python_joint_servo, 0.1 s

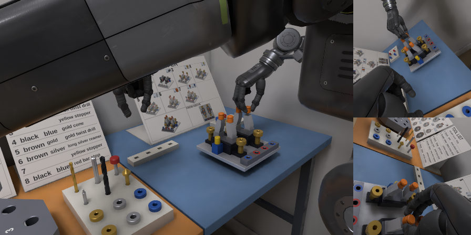R joints 35 37 -38 106 70 -73 -30, 426 -117 160, 4 3 -100, 31 95 4, 9, tips 15 34 124, 24 59 125, 6 57 125, -10 43 56, -22 42 51. L joints 32 67 -26 116 98 -76 -39, 361 264 251, 0 1 -100, -26 96 0, 14, tips 15 -26 124, 15 -67 126, 6 -43 74, -10 -40 66, -21 -39 59. Torso joints 397. Base. Camera -147 421 425, 84 -42 -36, -46 -89 -4
right.servo_j([0.603, 0.654, -0.664, 1.855, 1.217, -1.275, -0.521])
right.gripper.move(0.009)
right.move_thumb(0.015, 0.034, 0.124)
right.move_index(0.024, 0.059, 0.125)
right.move_middle(0.006, 0.057, 0.125)
right.move_ring(-0.010, 0.043, 0.056)
right.move_little(-0.022, 0.042, 0.051)
left.servo_j([0.551, 1.166, -0.449, 2.030, 1.713, -1.335, -0.677])
left.gripper.move(0.014)
left.move_thumb(0.015, -0.026, 0.124)
left.move_index(0.015, -0.067, 0.126)
left.move_middle(0.006, -0.043, 0.074)
left.move_ring(-0.010, -0.040, 0.066)
left.move_little(-0.021, -0.039, 0.059)
torso.move(0.397)
base.move(0.000, 0.000, 0.000)

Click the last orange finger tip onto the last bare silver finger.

right.servo_j([0.590, 0.653, -0.670, 1.847, 1.209, -1.262, -0.531])
right.gripper.move(0.000)
right.move_thumb(0.016, 0.052, 0.117)
right.move_index(0.022, 0.052, 0.123)
right.move_middle(0.005, 0.047, 0.119)
left.move_index(0.014, -0.066, 0.126)
